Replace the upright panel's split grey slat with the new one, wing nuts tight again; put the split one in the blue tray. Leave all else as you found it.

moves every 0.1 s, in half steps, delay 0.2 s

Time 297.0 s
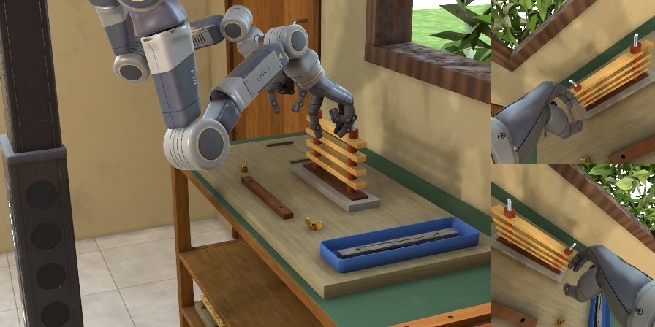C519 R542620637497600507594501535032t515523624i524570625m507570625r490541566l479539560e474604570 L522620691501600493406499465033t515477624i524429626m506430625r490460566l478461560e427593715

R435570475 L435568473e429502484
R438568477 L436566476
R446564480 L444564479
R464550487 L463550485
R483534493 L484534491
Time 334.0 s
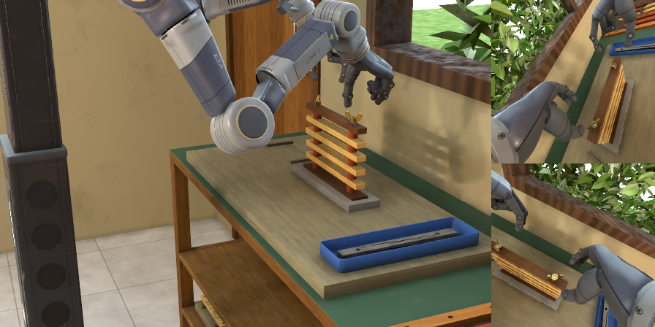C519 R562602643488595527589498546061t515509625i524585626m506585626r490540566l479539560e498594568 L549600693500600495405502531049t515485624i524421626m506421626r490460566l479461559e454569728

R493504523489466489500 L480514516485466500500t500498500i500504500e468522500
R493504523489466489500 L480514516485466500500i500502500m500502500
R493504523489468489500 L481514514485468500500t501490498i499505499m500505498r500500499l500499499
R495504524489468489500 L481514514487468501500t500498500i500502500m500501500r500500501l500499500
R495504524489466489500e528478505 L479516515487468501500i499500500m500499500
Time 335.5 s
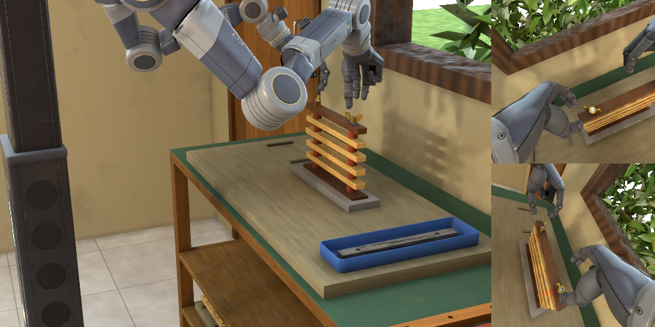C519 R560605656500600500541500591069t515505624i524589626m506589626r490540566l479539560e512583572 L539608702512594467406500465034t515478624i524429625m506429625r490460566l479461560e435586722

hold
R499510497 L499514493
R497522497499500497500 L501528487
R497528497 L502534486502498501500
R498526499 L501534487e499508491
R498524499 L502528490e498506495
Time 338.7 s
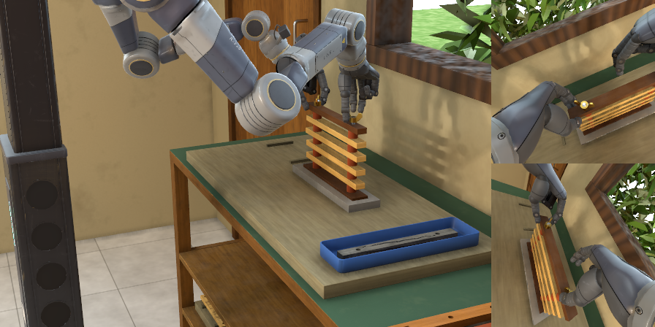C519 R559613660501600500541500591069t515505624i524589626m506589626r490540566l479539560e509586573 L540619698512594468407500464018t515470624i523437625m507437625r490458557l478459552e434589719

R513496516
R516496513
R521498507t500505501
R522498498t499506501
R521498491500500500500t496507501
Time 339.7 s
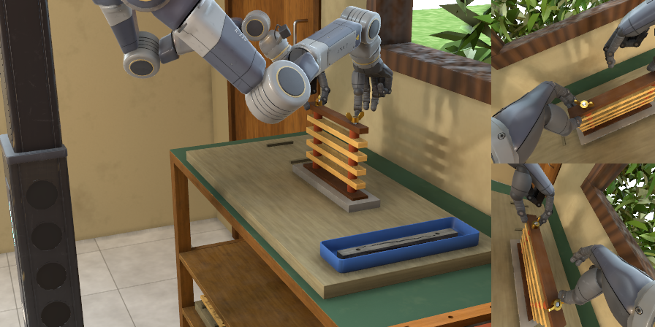C519 R567613662500600500541500591066t518508625i524589626m506589626r490540566l479539560e514581577 L541619699512594468407500464018t515469624i523436625m507436625r490458556l478458551e434589719

R489500474t496495499e493504480
R484500476t498494499
R479500483t499493499
R474500489t501493500
R473500497t503494500
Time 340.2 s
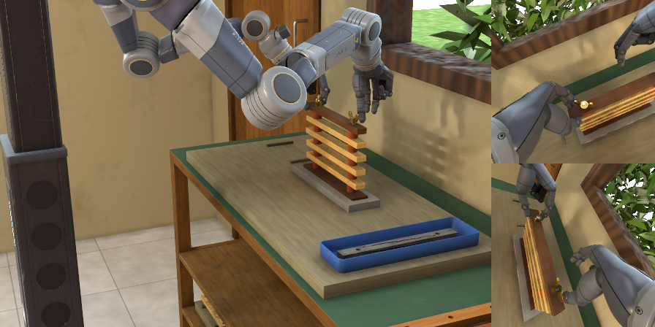C519 R566613656500600500541500591066t510508624i524589626m506589626r490540566l479539560e512583573 L540619698512594468407500464018t515470624i523436625m507436625r490458556l478458551e434589718

R474500505t504495500
R478500511t505497500
R481500516t506498500
R485498520t506499500
R491498522t506501500
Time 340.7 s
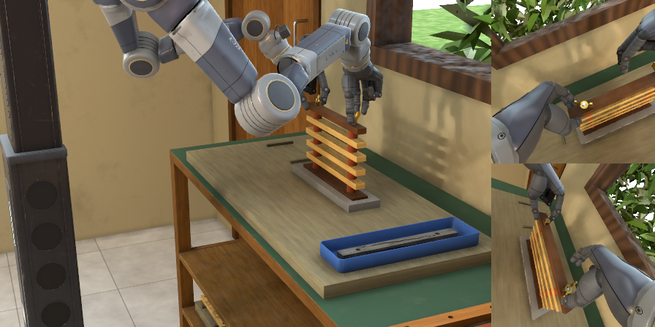C519 R560613657500600500541500591072t511502624i524589626m506589626r490540566l479539560e509586572 L540619698512594468407500464018t515470624i523437625m507436625r490458556l478458551e434589718

R499498523t506502500
R506498522t505503501
R511498520t504504501
R518496514
R520498508t500507501
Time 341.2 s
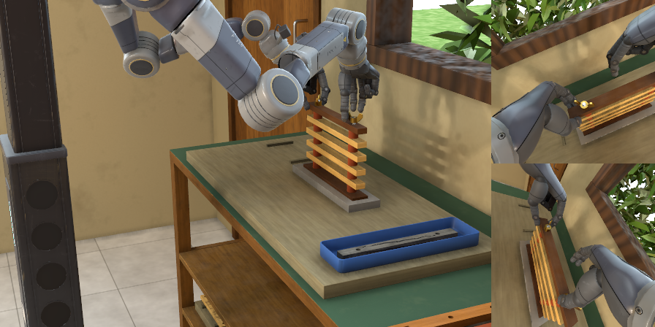C519 R560613663500600499540501591075t517499624i524589626m506589626r490540566l479539560e511584575 L541619698512594468407500464018t515469624i523436625m507436625r490458556l478458551e434589719

R522498500t498507500
R520498493t497507500
R520498489t496507500
R518498482t495505500
R514498476t493504500
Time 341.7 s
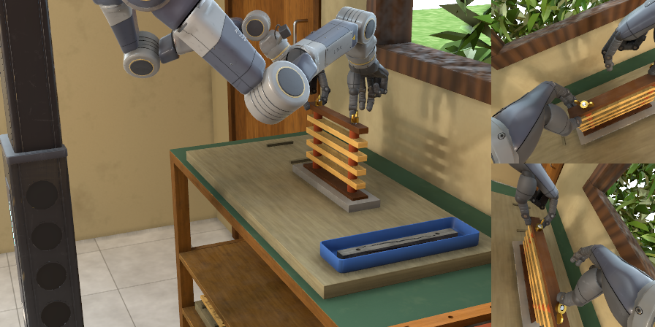C519 R565613664500600500541500591070t520504624i524589626m506589626r490540566l479539560e514582578 L541618698512594468407500464018t515469624i523436625m507436625r490458556l478458551e434589719

R508498471t492501500 Lt503472489m498515493r500499500
R500498470t491499500
R493500471t492496500
R487502475t495494499 L497498501501500498500
R480502481t498493499
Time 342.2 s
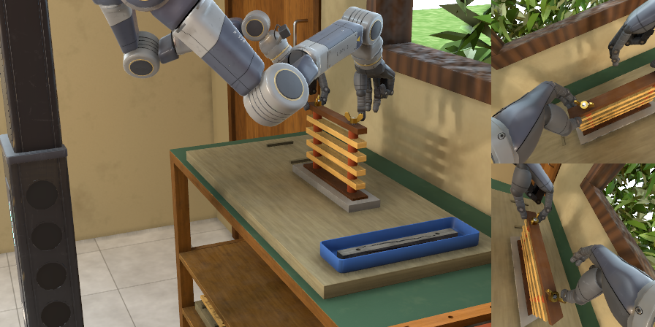C519 R567613659500600500541500591063t514511625i524589626m506589626r490540566l479539560e513582575 L540619698512594468407500464018t515470624i523436625m506436625r490458556l478458551e434589718

R477500488t500493499
R474500496t502493500e494506489
R473498502t504494500
R477498508t505495500
R479500513t506497500
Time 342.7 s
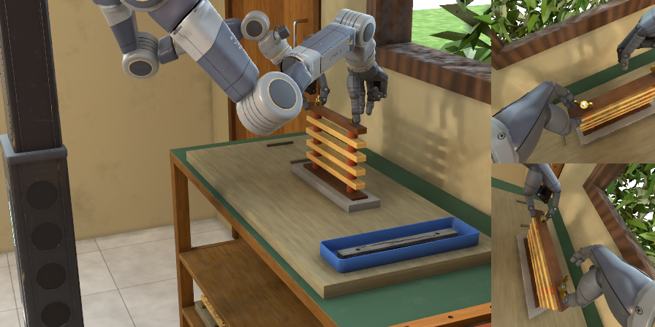C519 R562613655500600500541500591069t509505624i524589626m506589626r490540566l479539560e510585572 L540619698512594468407500465018t515470624i523437625m506437625r490458556l478458551e433590718

R483500521t506498500
R488498523t506500500
R496498524t506502501
R503498523
R509498519t504504501
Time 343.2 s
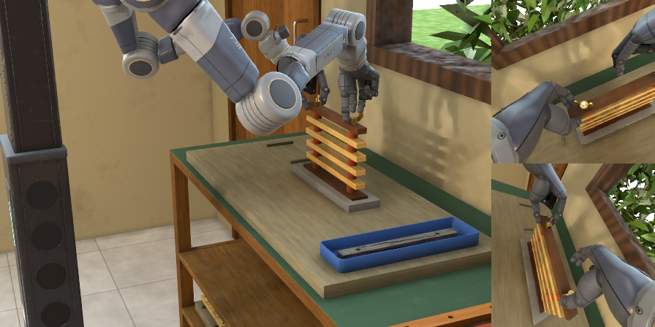C519 R559613660500600500540500591074t514500624i524589626m506589626r490540566l479539560e510585573 L540619698512594468407500464018t515470624i523437625m506437625r490458556l478458551e433590718

R515498517t503506501 L498498499
R520498510t502508501
R522496505t500509501
R520498498t498509500
R519498491t497508500
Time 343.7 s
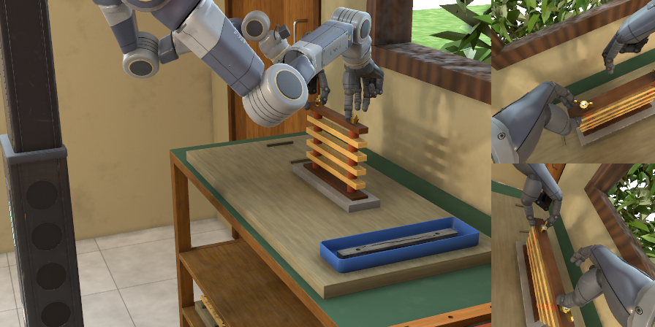C519 R563613664500600500541501591074t520500624i524589626m506589626r490540566l479539560e513583577 L541618698513594468407500464018t515469624i523436625m505436625r490458556l478458551e433590718

R518498483t495506500
R515498478t494504500 Lt502472489
R509498473t492502500
R503498473t491499499
R499500480t491496499
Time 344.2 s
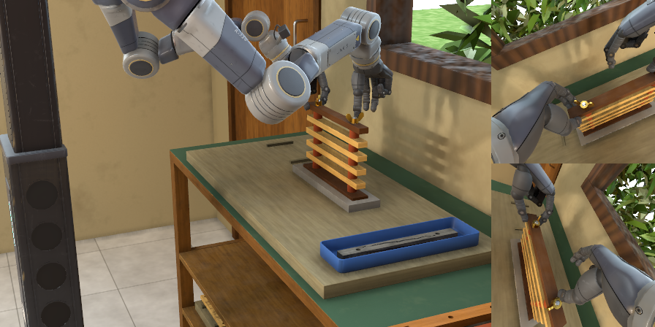C519 R567613662500600500541500591064t520510625i524589626m506589626r490540566l479539560e514581577 L541618698513594468407500464018t515469624i523436625m505436625r490458556l478458551e434590718

Rt493494499
Rt496493499
Rt498492500
Rt499492500
R496500490t500492500
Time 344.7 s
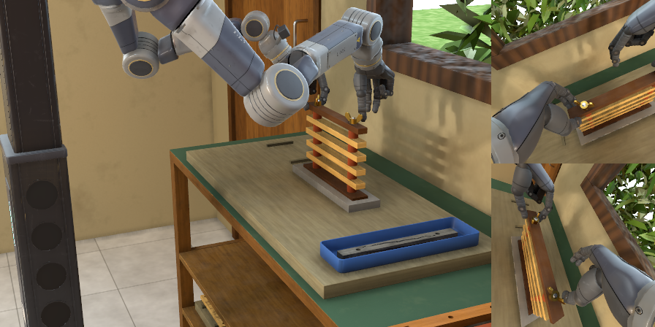C519 R567613659500600500541500591065t512509624i524589626m506589626r490540566l479539560e513582575 L540619698512594468407500464018t515470624i523437625m505437625r490458556l478458551e433590718

R491498481t501494500
R484498481t502495500
R478500485t503496500
R475500492t504497500
R475500498t505498500
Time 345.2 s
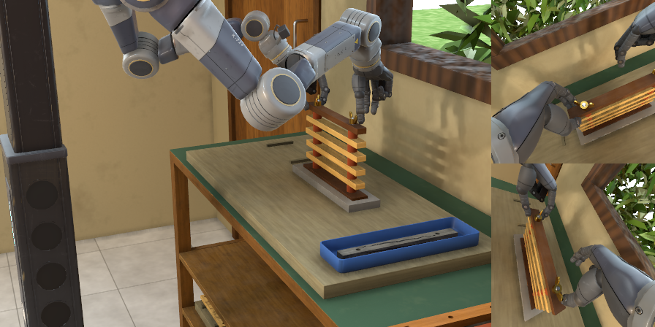C519 R566613656500600500541500591071t511503624i524589626m506589626r490540566l479539560e512584573 L540619698512594468407500464018t514470624i523437625m505437625r490458556l478458551e433590718

R476500505
R476498512t505499500
R480498518t504500500
R487498521t505501500
R495498524t504502500
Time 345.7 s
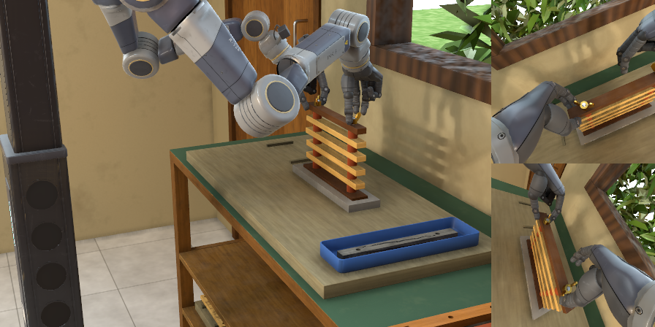C519 R560613657500600500541500591073t514501624i524589626m506589626r490540566l479539560e509586572 L540619698512594468407500464018t514470624i523437625m505437625r490458556l478458551e433590718

R499498523t504504500
R506498522e514486512
R511498520t503506500e517484511
R516498513t502506500
R518498508t500506500
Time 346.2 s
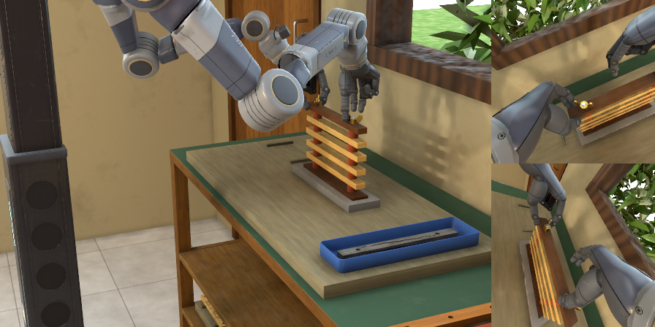C519 R560613663500600500541500591073t517500624i524589626m506589626r490540566l479539560e511585575 L541618698512594468407500464018t514470624i523437625m505437625r490458556l478458551e433590718

R522496500t498506500
R522498494
R521498487t496505501
R518498482t495504501
R512498477t493502501
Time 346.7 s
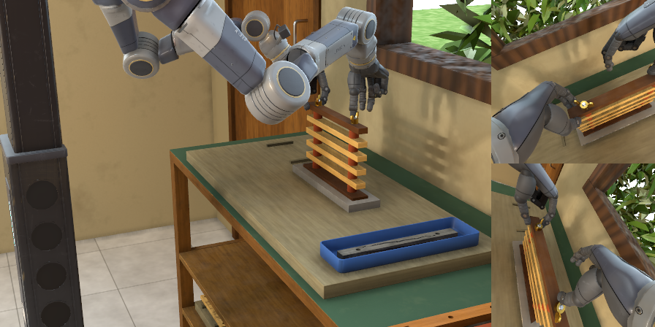C519 R565613664500600500541500591068t520506624i524589626m506589626r490540566l479539560e514582577 L541618698513594468407500464018t514470624i523436625m505437625r490458556l478458551e434590718

R507500473t492500500
R499500471t492497500
R492500473t494495499
R487500475t496494499
R480500481t498493499
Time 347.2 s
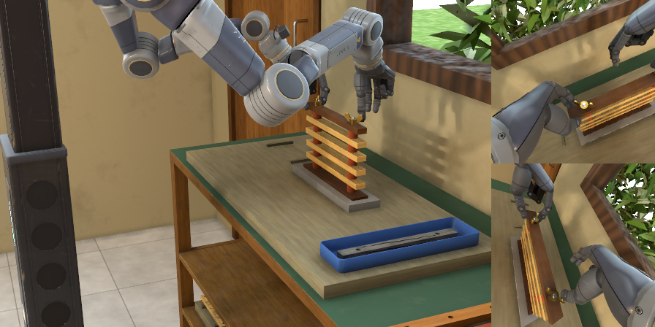C519 R567613659500600500541500591063t514510625i524589626m506589626r490540566l479539560e513582575 L540619698512594468407500464018t514470624i523437625m505437625r490458556l478458551e433590718

R477500488t500493499
R474500496t502494500
R472500504t504495500
R475500509t505496500
R479500515t506497500
